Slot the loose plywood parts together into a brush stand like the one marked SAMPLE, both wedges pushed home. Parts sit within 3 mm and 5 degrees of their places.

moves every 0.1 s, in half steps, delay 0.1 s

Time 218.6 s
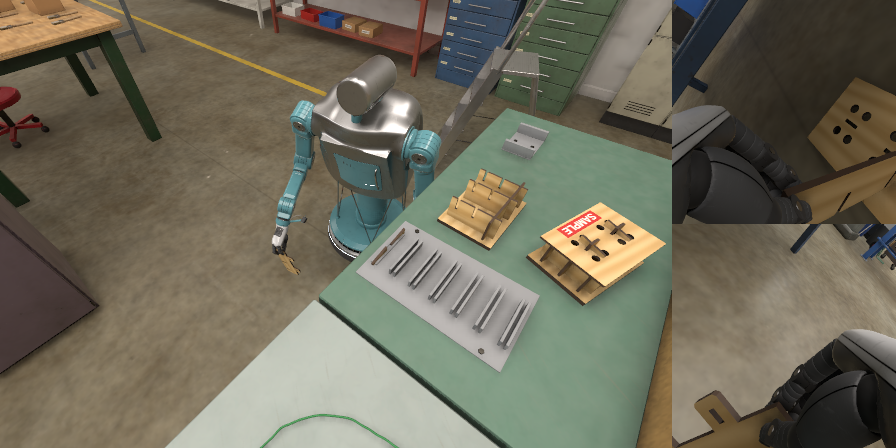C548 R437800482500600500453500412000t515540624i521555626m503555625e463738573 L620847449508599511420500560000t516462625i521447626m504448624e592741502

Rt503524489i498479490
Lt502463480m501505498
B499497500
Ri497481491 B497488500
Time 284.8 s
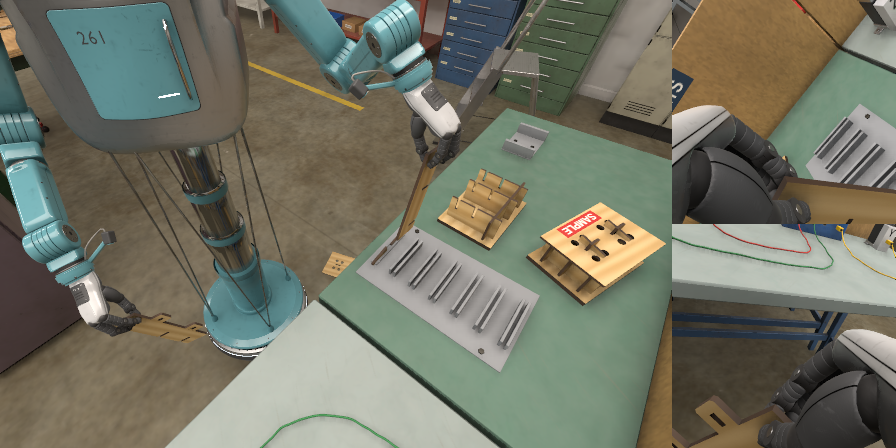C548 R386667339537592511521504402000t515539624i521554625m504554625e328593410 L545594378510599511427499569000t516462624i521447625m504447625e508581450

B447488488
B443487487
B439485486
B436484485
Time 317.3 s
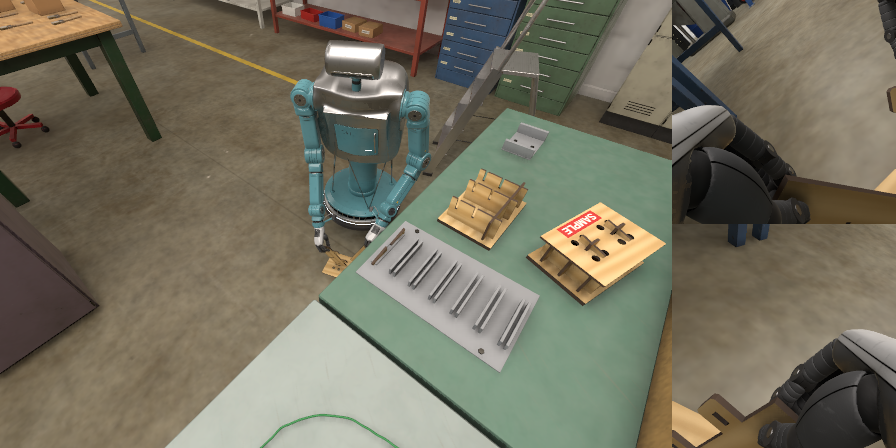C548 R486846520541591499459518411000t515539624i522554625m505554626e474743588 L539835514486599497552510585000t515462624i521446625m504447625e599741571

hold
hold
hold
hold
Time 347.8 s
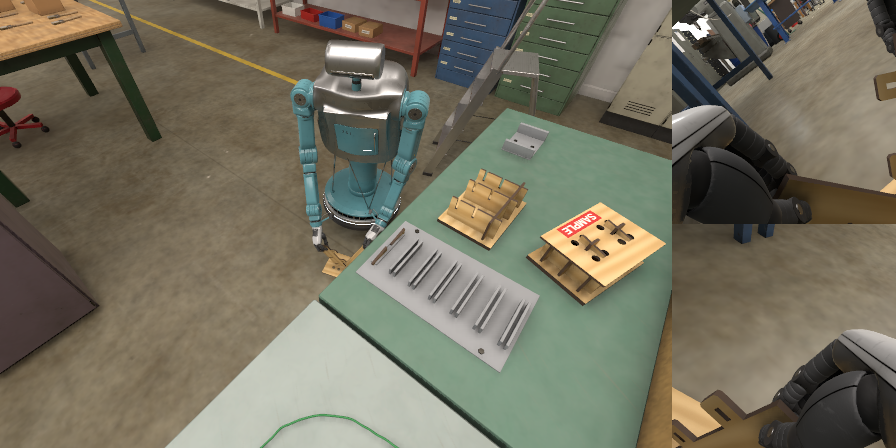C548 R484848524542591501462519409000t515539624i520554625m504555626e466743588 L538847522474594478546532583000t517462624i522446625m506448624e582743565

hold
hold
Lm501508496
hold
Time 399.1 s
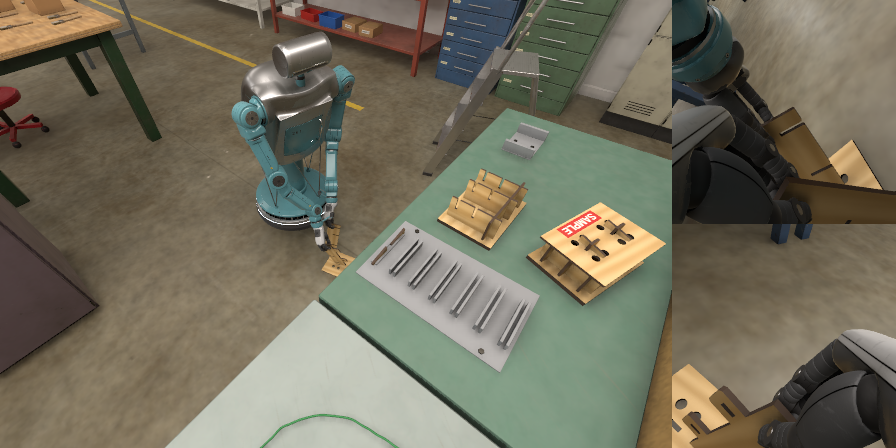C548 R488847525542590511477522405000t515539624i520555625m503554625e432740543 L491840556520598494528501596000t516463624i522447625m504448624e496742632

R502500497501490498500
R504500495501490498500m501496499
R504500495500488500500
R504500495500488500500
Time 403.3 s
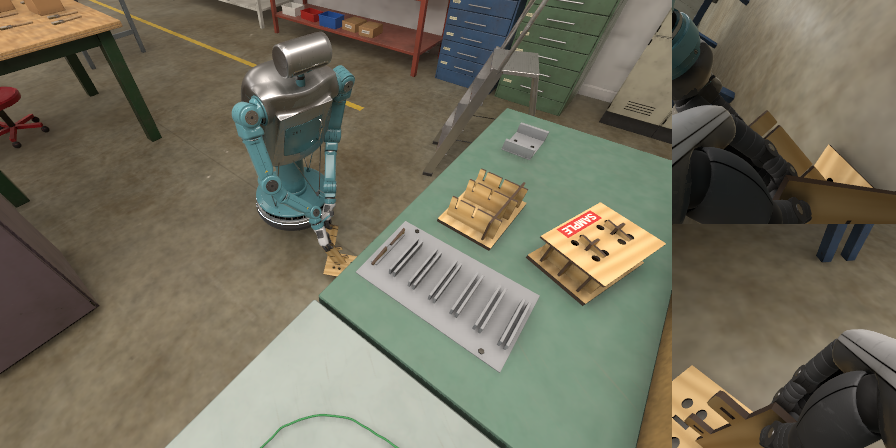C548 R491843523537591521500522403001t514539624i520555625m504555626e425740534 L488840555517598493528502596000t516462624i522446625m504448624e495742630

R507494500 L483502492499500504500
R508494499500500503500 L483502492499500504500e504502491
R507494498500498503500 L480502493499500504500t502480492i498512495e504502491
R507494498502498504500 L480502493499500504500
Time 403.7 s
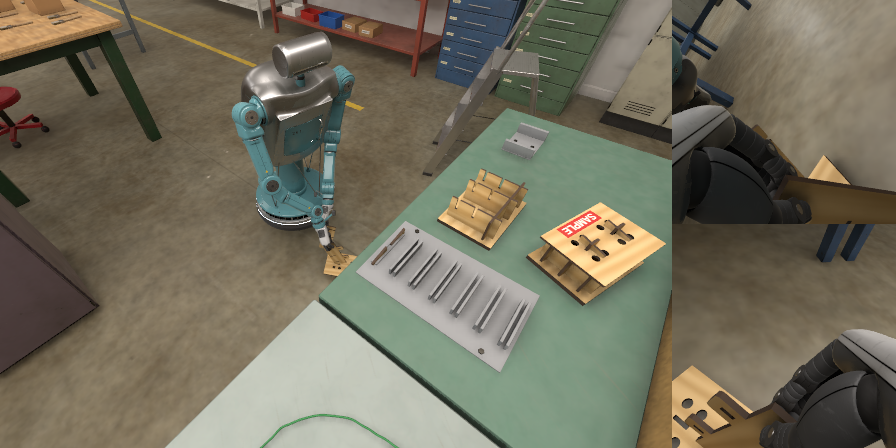C548 R492842523534591521500523403001t514539624i520555625m504555626e426740533 L484841553514599493528503596000t517462624i522446625m504448624e495742628

R507494498 L480502493499500504500
R508492499500500503500 L483500492498502503500
R507494500500500503500 L488502493499506502500
R506494499500500503500 L490502493497510500500
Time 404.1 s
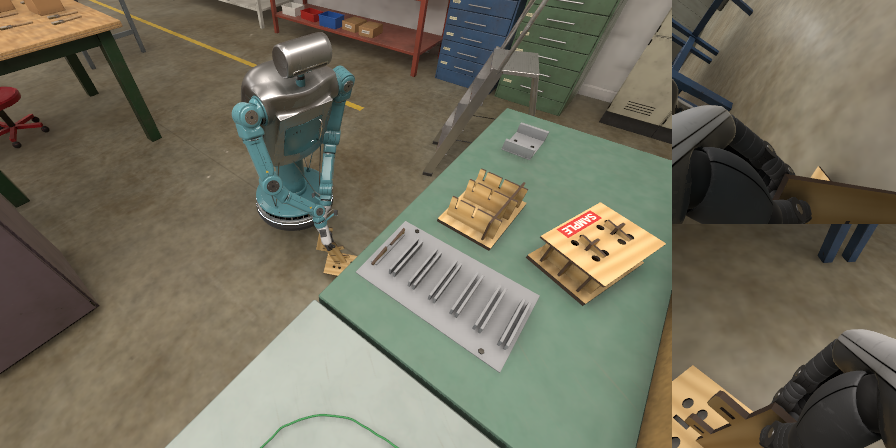C548 R494840522532592522500523403001t514539624i520555625m504555626e427740532 L480841551511599492529505596000t517462624i520446625m504449624e494742626

L492502494496514499500
L494504495497516498500
Rt502521491i500487495m500493496 L495502494497516498500
L495502496497516498500
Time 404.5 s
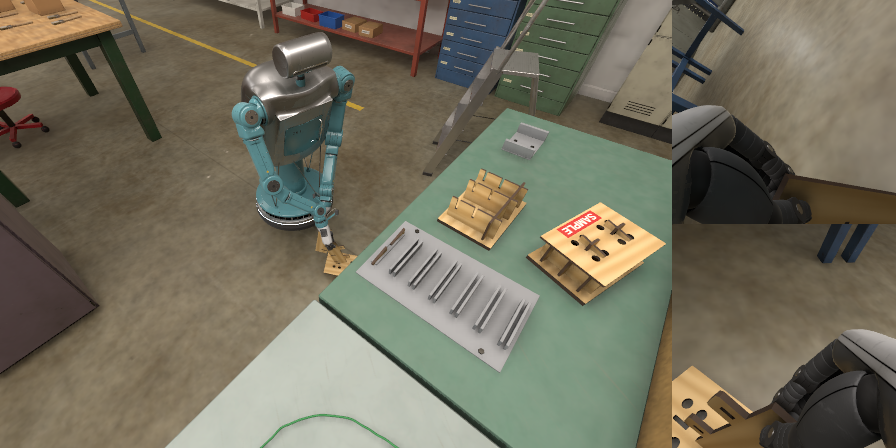C548 R494840522531593522499523403001t514539624i520555625m504555626e427740532 L478842550511599488539507592000t517462624i520446625m504449624e498742623

L495502496497516498500t501480492i500512495
L495504494497514498500
L494504495497514498500
L495502494497516498500
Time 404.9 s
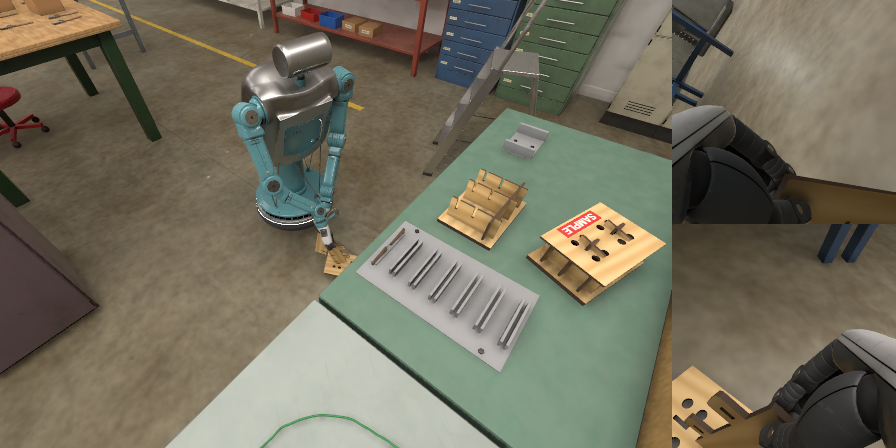C548 R494840522531593522499523403001t514539624i520554625m504555625e427740532 L477842549512598484548508587000t516462624i521446625m504448624e502743621

L497502498498514499500
L500502497498510499500
hold
hold
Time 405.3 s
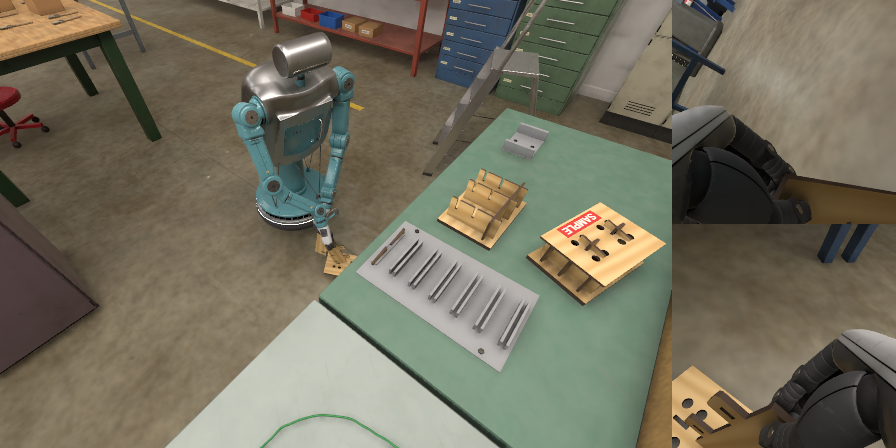C548 R494840522531593522499523403001t514539624i520554625m504555625e427740532 L477843548512598482556509582000t516462624i521446625m504448624e505743618

hold
hold
hold
L497498500
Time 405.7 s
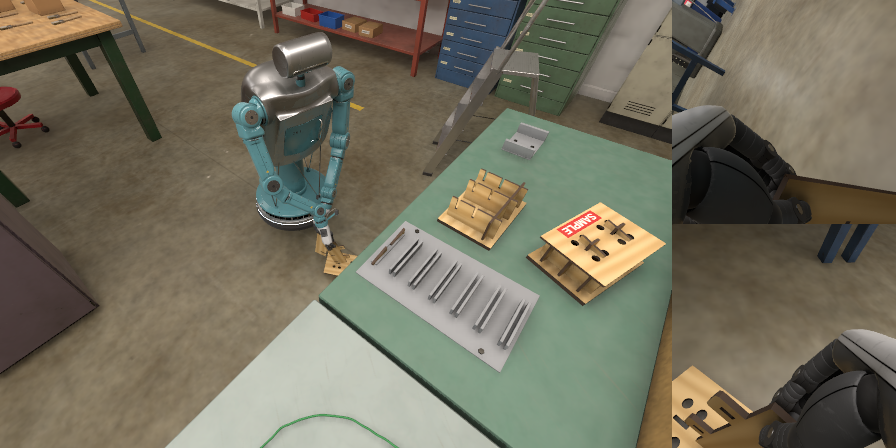C548 R494840522531593522499523403001t514539624i520554625m504555625e427740532 L477843548512598482556509582000t516462624i521446625m504448624e505743618

Lt500480492m500507496
hold
L498500499
hold
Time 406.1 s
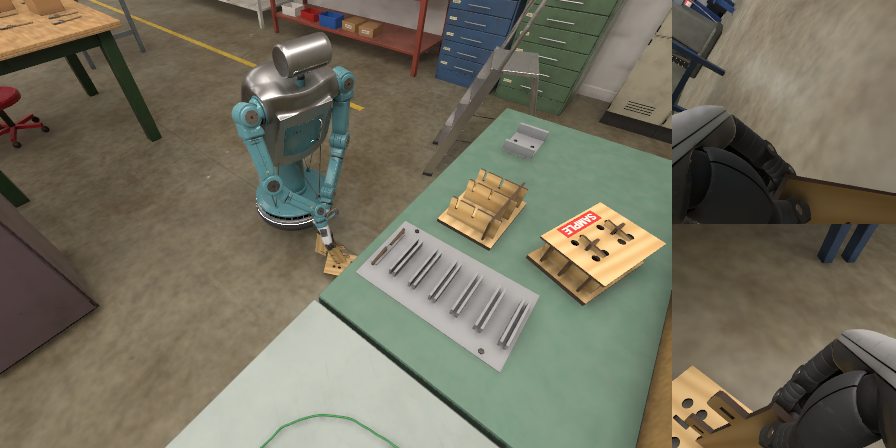C548 R494840522531593522499523403001t514539624i520554625m504555625e427740532 L477843548512598482556509582000t516462624i521446625m504448624e505743618

L500500500
L502504501t500480492m501508496
L500508500
L498510499
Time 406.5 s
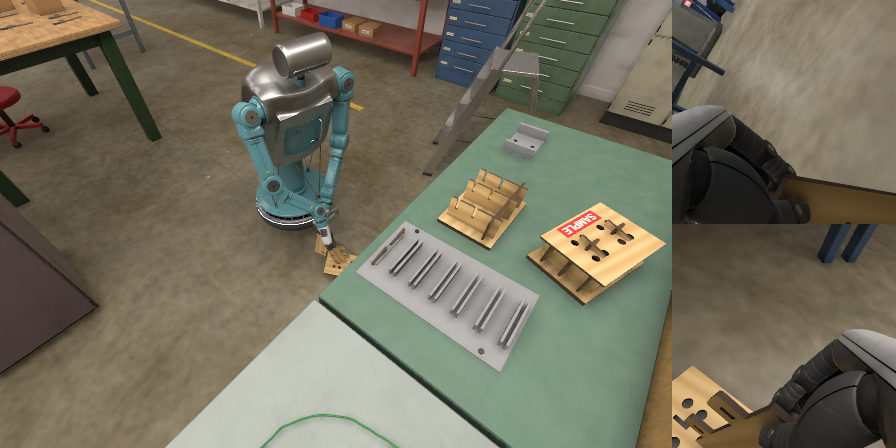C548 R494840522531593522499523403001t514539624i520554625m504555625e427740532 L477843548512598482556509582000t516462624i521446625m504448624e505743617

L500510500
L500506500
L500504500
hold
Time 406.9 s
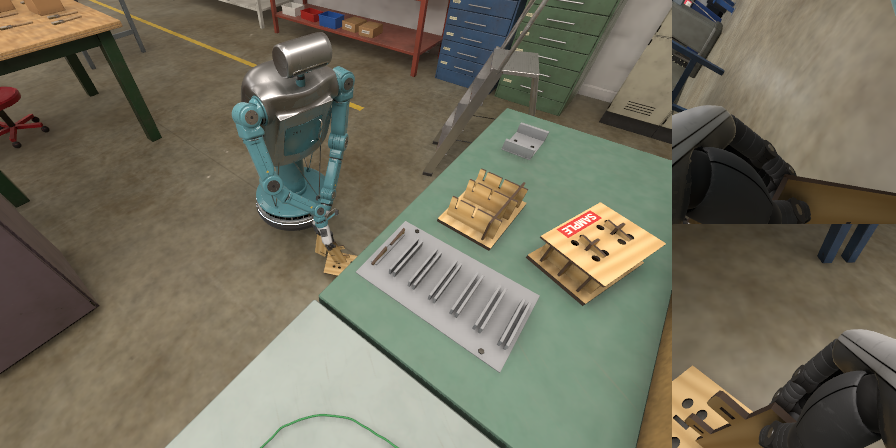C548 R494840522531593522499523403001t514539624i520554625m504555625e427740532 L476845548512598482556509582000t516462624i521446625m504448624e503743615

L501502498
L501502498
L500502500
L500502500
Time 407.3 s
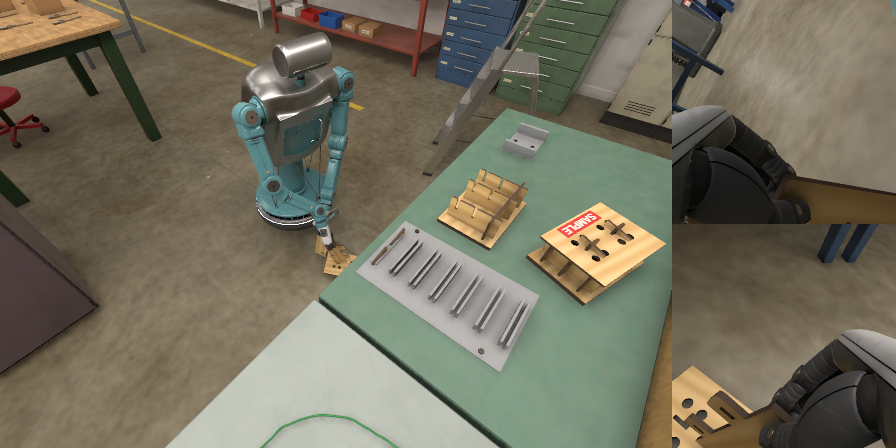C548 R494840522531593522499523403001t514539624i520554625m504555625e427740532 L476846548512598482556509582000t516462624i521446625m504448624e503742614

L500502500
L500502500
L500502500
L500502500
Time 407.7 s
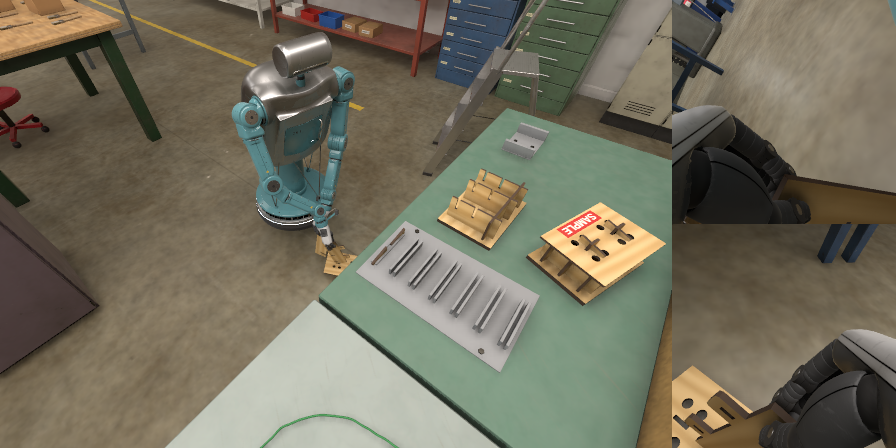C548 R494840522531593522499523403001t514539624i520554625m504555625e427740532 L476846548512598482556509582000t516462624i521446625m504448624e503742613

Rt502522491m501494498 L500502500
hold
L500500500
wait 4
Rt502522491m500493497
L502498501
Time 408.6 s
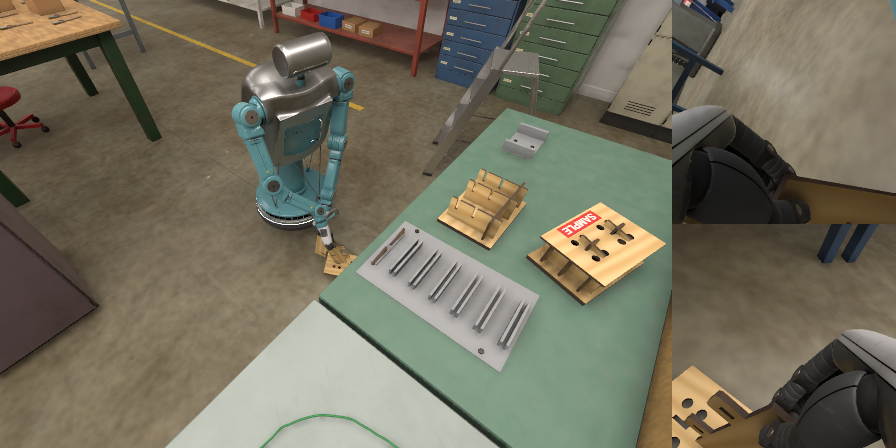C548 R494840522531593522499523403001t515539624i520554625m504555626e427740532 L476846547512598482556509582000t516462624i521446625m504448624e502742613

L503494500
L501490498501502498500
L500488497
L501490498
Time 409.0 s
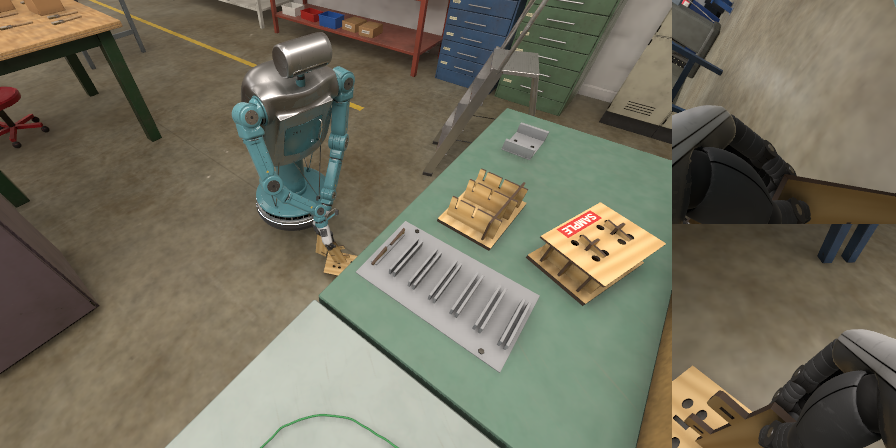C548 R494840522531593522499523403001t515539624i520554625m504555626e427740532 L477845547512598482557508582000t516462624i521446625m504448624e504743614

L501492498
L502494497500502500500
L505498496
L507500498t499480492
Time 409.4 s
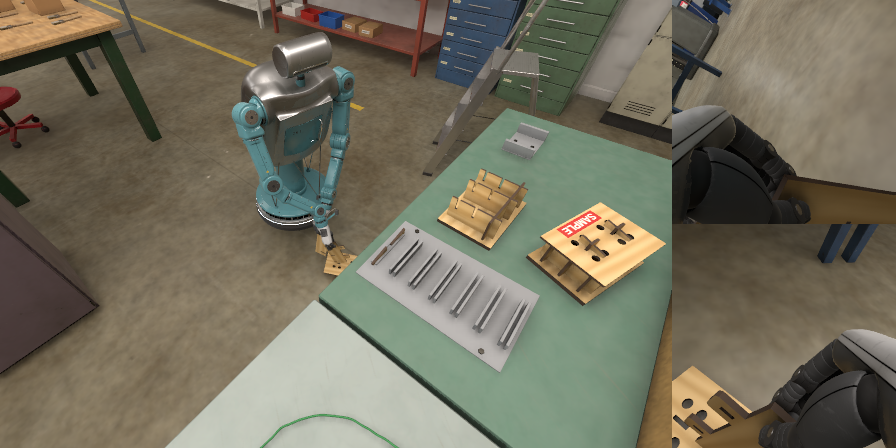C548 R494840522531593522499523403001t515539624i520554625m504555626e427740532 L477843547512598482558508581000t516462624i521446625m504448624e506743616

L504500498
L502500497
hold
hold
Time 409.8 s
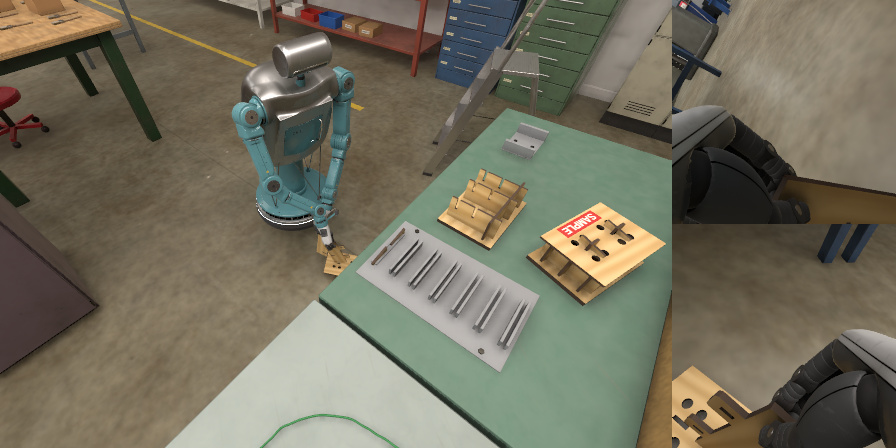C548 R494840522531593522499523403001t515539624i520554625m504555626e427740532 L478843546512598482558508581000t515462624i521446625m504448624e507743615

hold
L501500498
L504500498
L504500498
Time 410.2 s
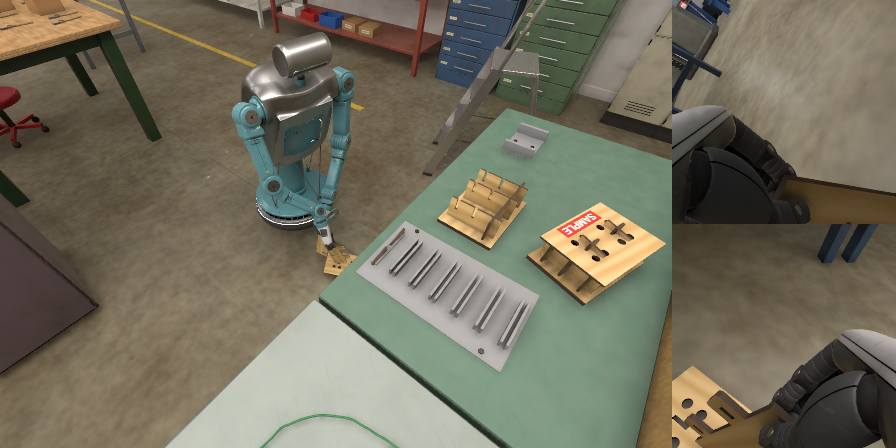C548 R494840522531593522499523403001t515539624i520554625m504555626e427740532 L478843546512598482558508581000t515462624i521446625m504448624e507743615

L504500498
L504500498
hold
L503500500
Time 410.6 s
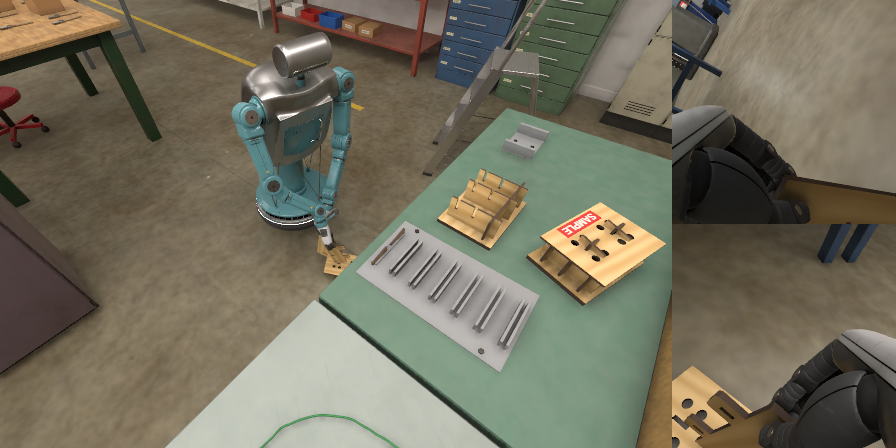C548 R494840522531593522499523403001t515539624i520554625m504555626e427740532 L479844546512598482558508581000t515462624i521446625m504448624e507743614

L504500498
hold
L502500497
L504500498
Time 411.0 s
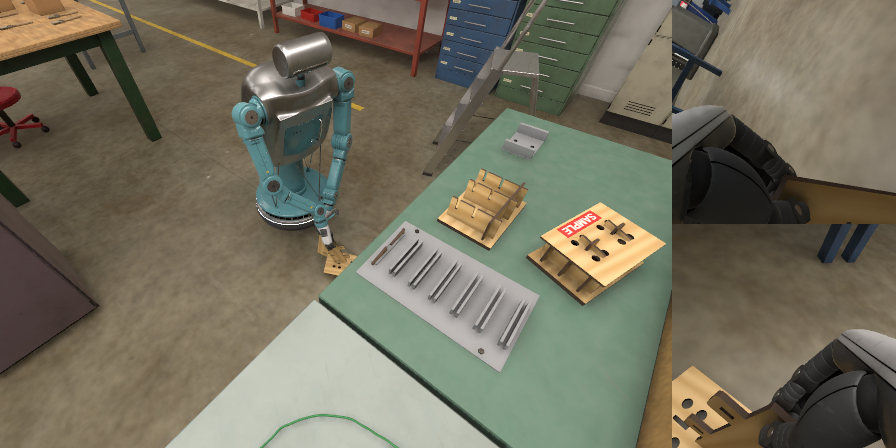C548 R494840522531593522499523403001t515539624i520554625m504555626e427740532 L480844546512598482558508581000t515462624i521446625m504448624e508743614

L504500498
hold
L502500497
hold
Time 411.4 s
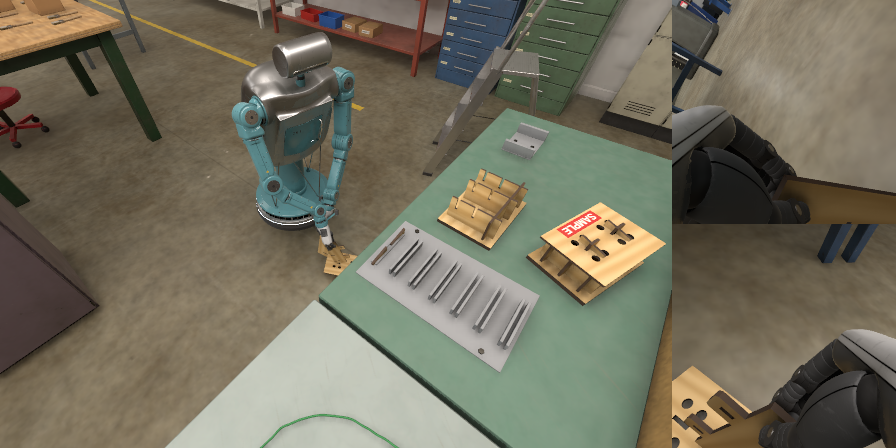C548 R494840522531593522499523403001t515539624i520554625m504555626e427740532 L480844545512598482558508581000t515462624i521446625m504448624e508743614

L501500498
hold
hold
L503500500
L504500498
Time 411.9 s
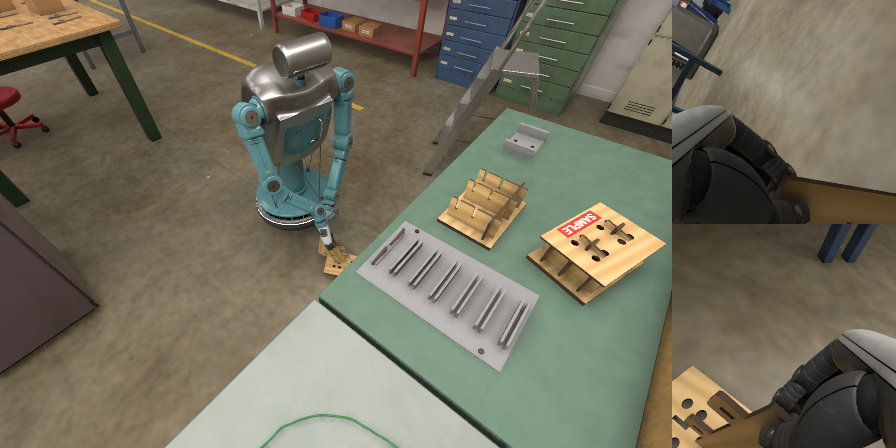C548 R494840522531593522499523403001t515539624i520554625m504555626e427740532 L481844545512598482558508581000t515462624i521446625m504448624e509743613

L506500499
L504500498
L505502496
L505502496
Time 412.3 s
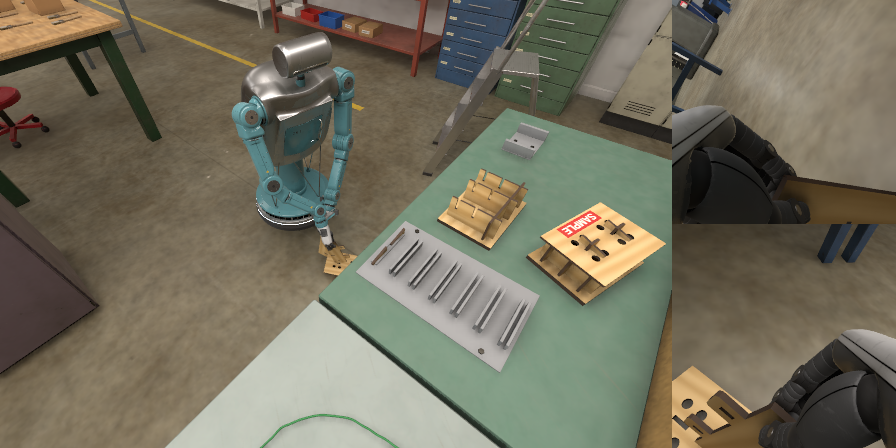C548 R494840522531593522499523403001t515539624i520554625m504555626e427740532 L482844545512598482558508581000t515462624i521446625m504448625e509742613

L505500496
L507500498
L507500498
L505500496
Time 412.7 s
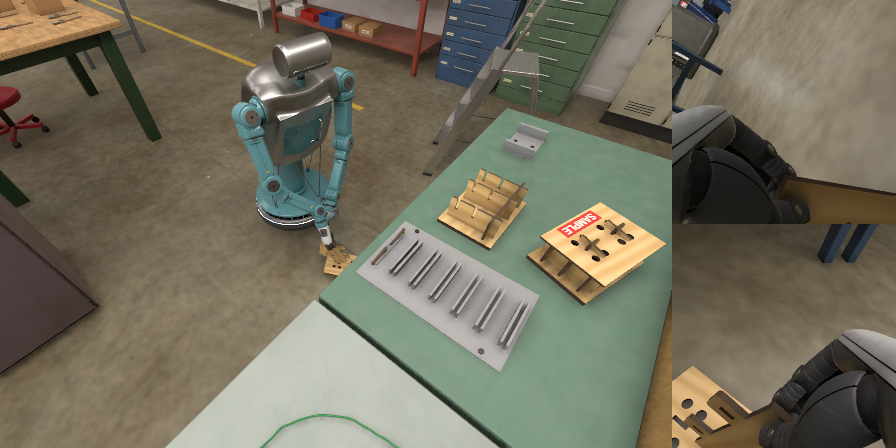C548 R494840522531593522499523403001t515539624i520554625m504555626e427740532 L483844544512598482558508581000t515462624i521446625m504448624e510742612

L505500496
L505500496
L506502499
L504502498
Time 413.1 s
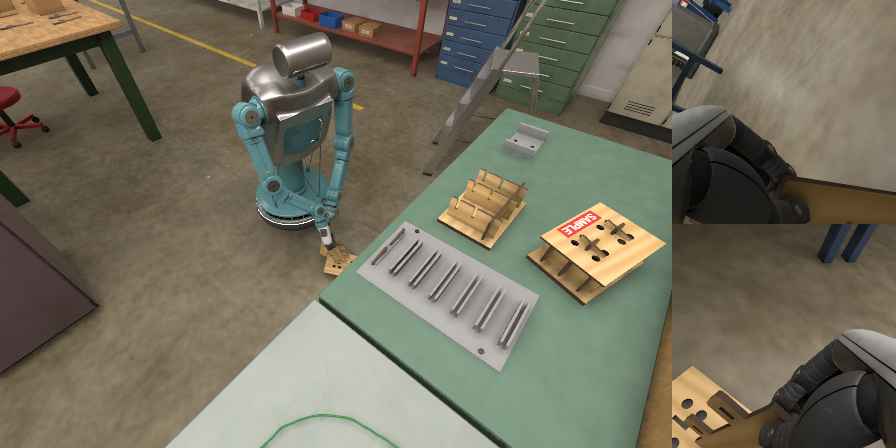C548 R494840522531593522499523403001t515539624i520554625m504555626e427740532 L484844543512598482558508581000t515462624i521446625m504448625e511742611

L505500496
L506500495
L507500498
L505500496
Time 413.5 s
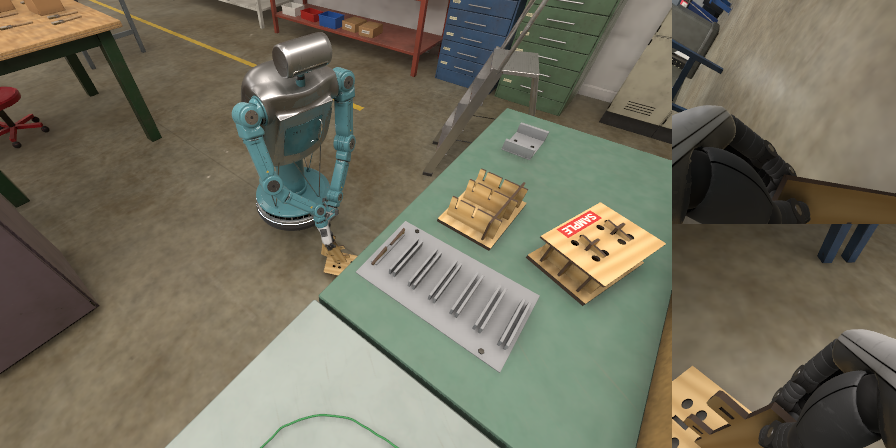C548 R494840522531593522499523403001t515539624i520554625m504555626e427740532 L485845543512598482558508581000t515462624i521446625m504448625e511742610

Rt503522491
L504500498
hold
hold
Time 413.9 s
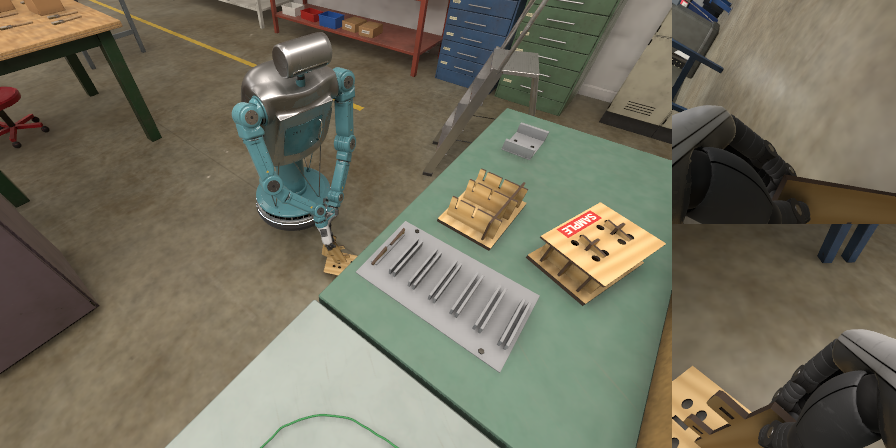C548 R494840522531593522499523403001t515539624i520554625m504555626e427740532 L486845542512598482558508581000t515462624i521446625m504448625e512742609

hold
R500500497500504500500
R496500495500506500500
R496500495500508500500
R496500492500510500500
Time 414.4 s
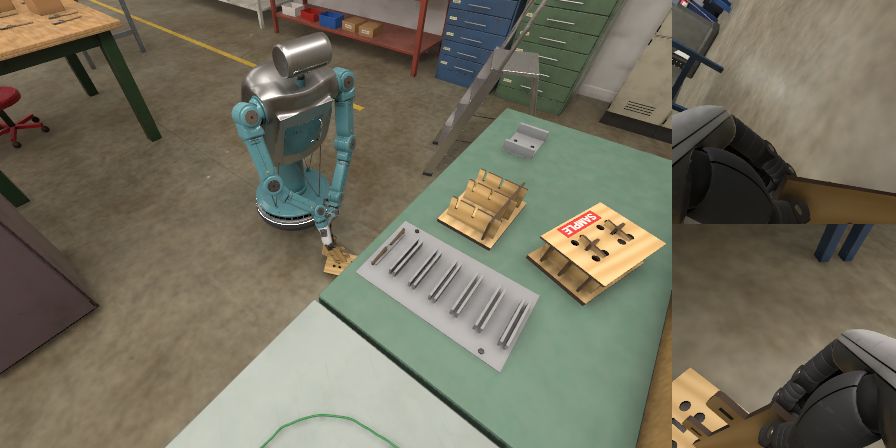C548 R494840522531593521497523403001t515539624i520554625m504555626e428740532 L486845542512598482558508581000t515462624i521446625m504448625e512742609

R496500492500512500500
R494500491500512500500
R494502491500510500500
R497500490500510500500
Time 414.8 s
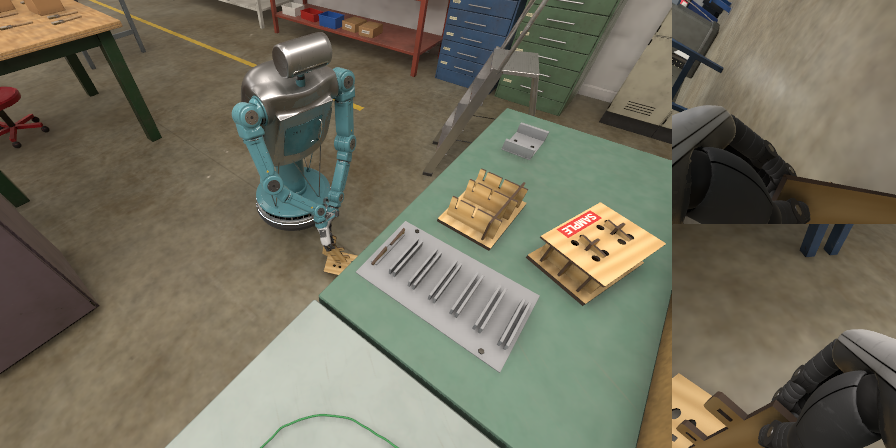C548 R493840520533593519489523403001t515539624i520554625m504555626e428740533 L486845542512598482558508581000t515462624i521446625m504448625e512742609

R498496493500508500500
R499492494
R498488496
R499486494
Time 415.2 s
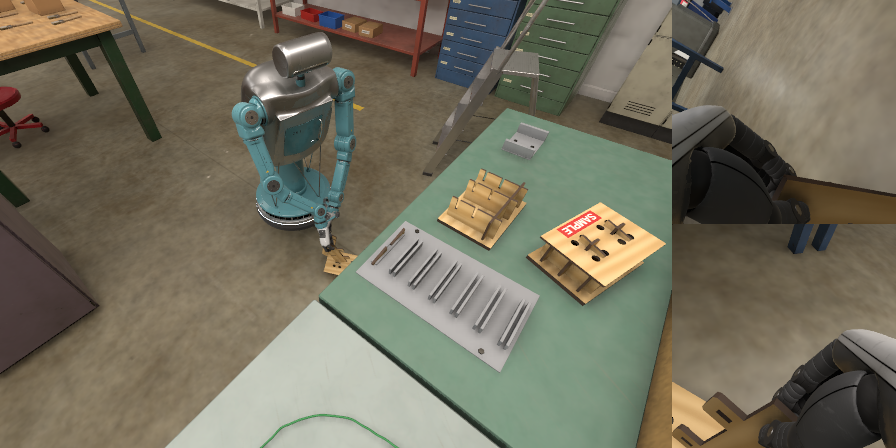C548 R493840518534593517484523404001t515539624i520555625m504555626e428740533 L486845542512598482558508581000t515462624i521446625m504448625e512742609

R498484493
R498482489
R496476482
R497470475
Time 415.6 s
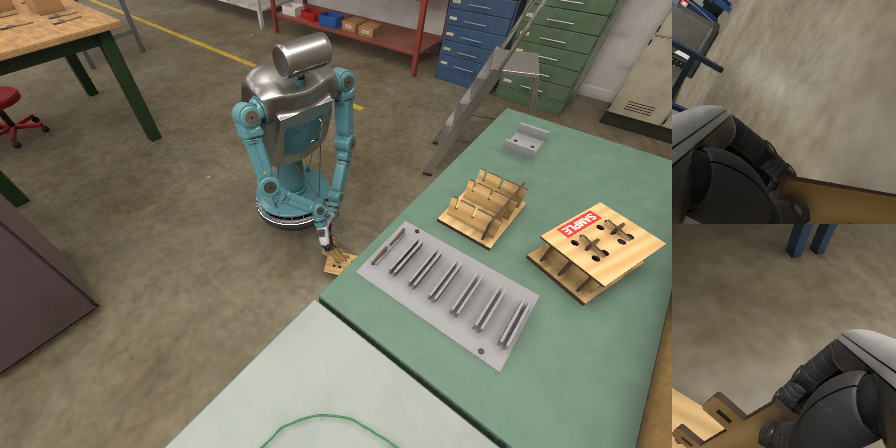C548 R492836517534593517484523404001t515539624i520555625m504555626e424740530 L486845542512598482558508581000t515462624i521446625m504448625e512742609

R495466471
R495466471e475490466
R492468471
R487468470500498500500
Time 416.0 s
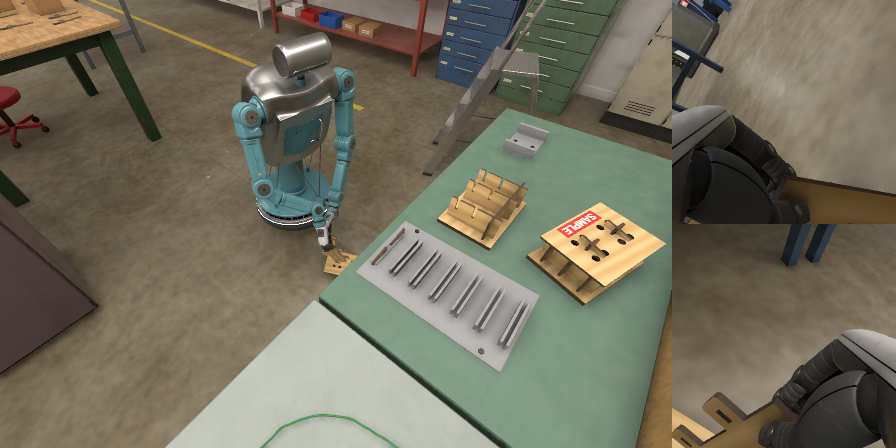C548 R491829511534593517484523404001t515539624i520555625m504555626e419738524 L486845542512598482558508581000t515462624i521446625m504448625e512742609

R475470473500490500500
R463472477500484500500
R447474480500478500500m501492496
R439474481501474498500
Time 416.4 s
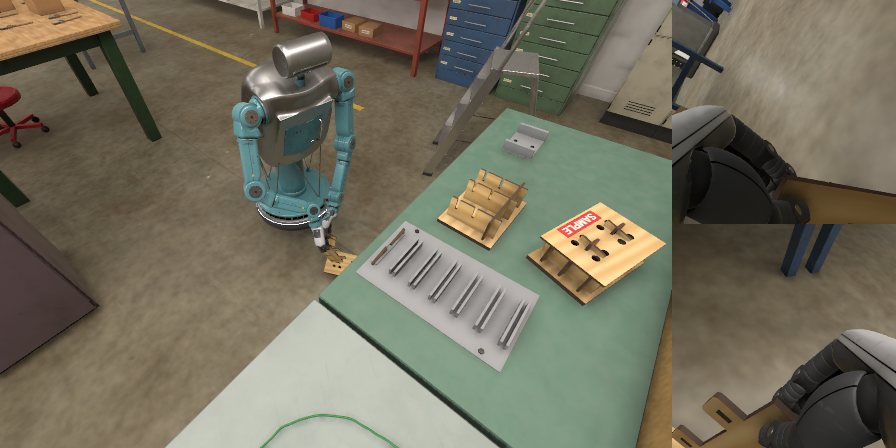C548 R486823505533593519490523403001t515539624i520555625m504555626e410736518 L486845542512598482558508581000t515462624i521446625m504448625e512742609

R435476483503470500500e428462456
R435476483500470500500e434456455
R435474483500472500500
R435474483500472500500
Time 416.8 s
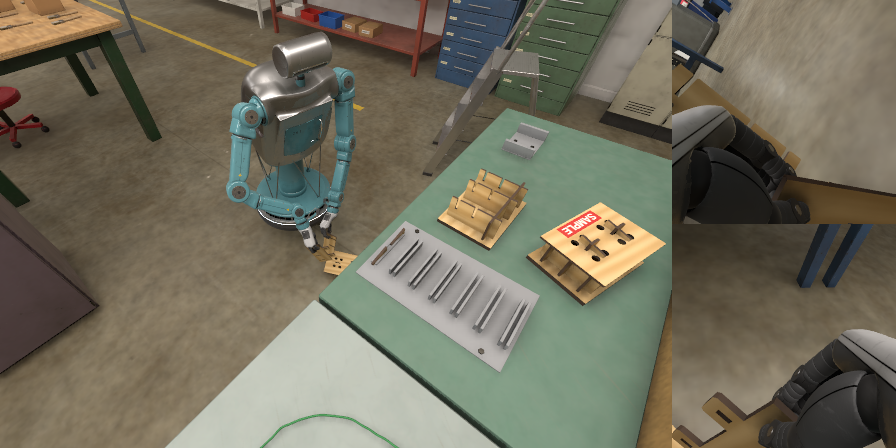C548 R473818502528593525510523403000t515539624i520555625m504555626e395728509 L486845542512598482558508581000t515462624i521446625m504448625e512742609

R439478484502472501500 L500500500
R445480486503474500500
R460484487501482498500
R474490491500488500500
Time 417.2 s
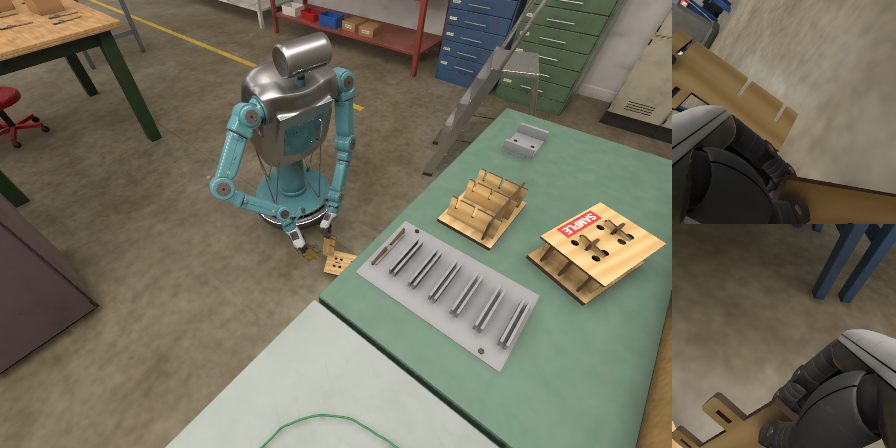C548 R460813499522593531529523407000t515539624i520555625m504555626e383719503 L486845542512598482558508581000t515462624i521446625m504448625e512742609

R488496499
R496498499
hold
hold
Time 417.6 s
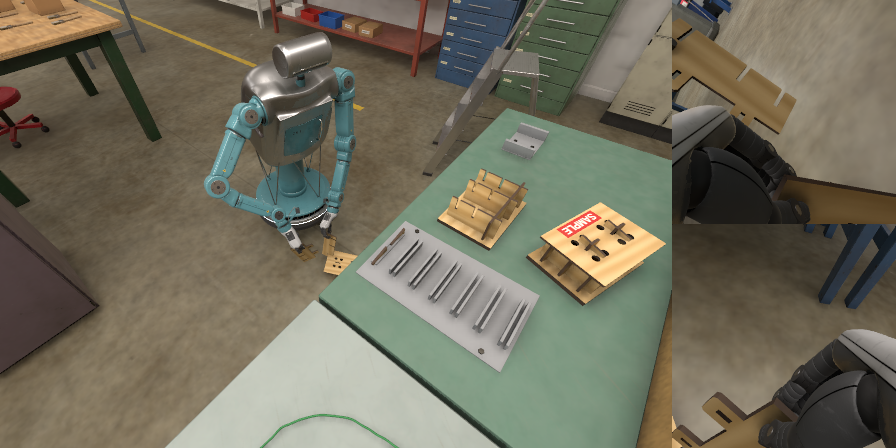C548 R456811498521593532534523409000t515539624i520555625m504555626e380716502 L486845542512598482558508581000t515462624i521446625m504448625e512742609

L508494496500500503500
L515486496502500507500
L521482496503500510500
L522478497503500512500
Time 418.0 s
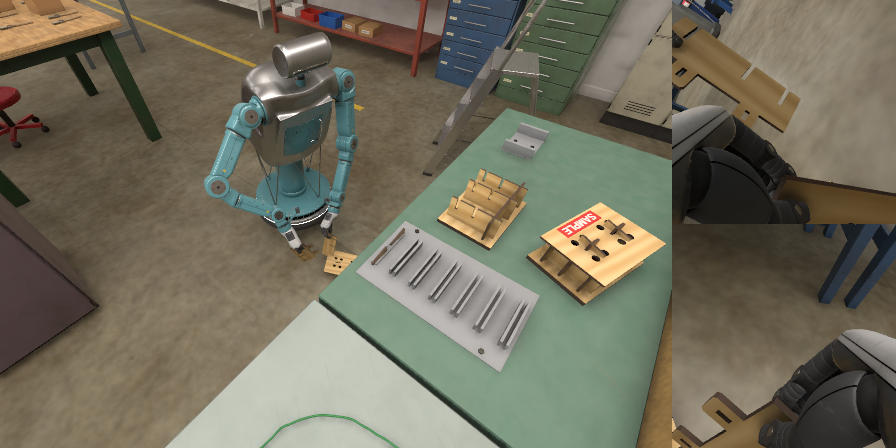C548 R456811498521593532534523409000t515539624i520555625m504555626e380716502 L488843541510598483558508581000t515462624i521446625m504448625e516742609

L525476494503500512500
L526478495503500512500
L526478495503500512500
L526478495503500512500
